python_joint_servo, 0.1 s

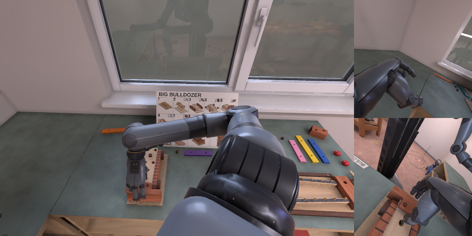R joints 6 67 -28 119 93 -79 -85, 365 -254 101, 2 -5 -100, -49 87 -5, 55, tips 17 11 124, 27 82 125, 6 82 125, -13 40 67. L joints 24 14 0 70 83 -60 -11, 642 97 135, -12 -88 -46, -97 21 -15, 35, tips 17 -11 123, 27 -81 125, 6 -44 75, -13 -41 67. Torso joints 765. Base. Head -58 42. Camera 95 -71 727, 39 -63 -67, -85 -53 0
right.servo_j([0.112, 1.165, -0.492, 2.079, 1.632, -1.386, -1.480])
right.gripper.move(0.055)
right.move_thumb(0.017, 0.011, 0.124)
right.move_index(0.027, 0.082, 0.125)
right.move_middle(0.006, 0.082, 0.125)
right.move_ring(-0.013, 0.040, 0.067)
left.servo_j([0.415, 0.239, 0.001, 1.213, 1.457, -1.042, -0.195])
left.gripper.move(0.035)
left.move_thumb(0.017, -0.011, 0.123)
left.move_index(0.027, -0.081, 0.125)
left.move_middle(0.006, -0.044, 0.075)
left.move_ring(-0.013, -0.041, 0.067)
torso.move(0.765)
base.move(0.000, 0.000, 0.000)
head.move(-1.011, 0.732)

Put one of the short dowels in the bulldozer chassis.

right.servo_j([0.110, 1.197, -0.451, 2.120, 1.673, -1.404, -1.453])
right.gripper.move(0.057)
right.move_thumb(0.017, 0.010, 0.124)
right.move_index(0.027, 0.084, 0.124)
right.move_middle(0.006, 0.084, 0.125)
left.move_thumb(0.017, -0.010, 0.123)
left.move_index(0.026, -0.080, 0.125)
left.move_middle(0.006, -0.043, 0.075)
